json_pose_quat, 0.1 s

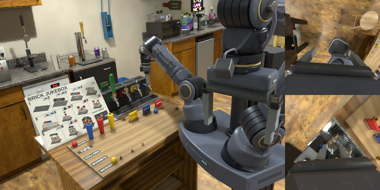R 71 -777 145, 0 0 -100, 29 96 0, 39. L 331 369 429, 0 0 -100, 42 -91 0, 110. Base. Camera 630 677 674, -31 -87 -38, -93 36 -8
{"right": {"position": [0.071, -0.777, 0.145], "rotation": [0.001, 0.146, 0.989, 0.001], "gripper": 0.039}, "left": {"position": [0.331, 0.369, 0.429], "rotation": [0.001, 0.976, 0.217, -0.002], "gripper": 0.110}, "base": [0.000, 0.000, 0.000]}

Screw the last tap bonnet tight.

{"right": {"rotation": [0.000, -0.102, 0.995, 0.001]}, "base": [0.000, 0.000, 0.001]}
